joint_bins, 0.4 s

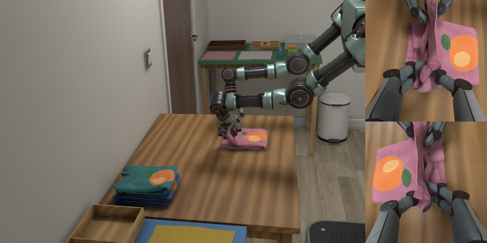R joints 41 -6 45 26 -92 6, 587 -57 59, -13 51 -85, 99 0 -15, 3, tips 0 -11 144, 12 9 146, -12 10 146. L joints 41 -6 44 26 -92 6, 587 58 58, -13 -51 -85, -99 0 16, 3, tips 0 11 144, 12 -9 146, -12 -8 146. Torso joints 783. Base. Camera 385 1736 861, 22 -89 -39, -97 -21 -7

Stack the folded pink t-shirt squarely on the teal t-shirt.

118 126 148 122 133 125 83 128 122 128 128 136 128 128 134 128 119 126 147 123 132 124 81 128 133 128 128 124 128 128 122 128 128 128 128 128
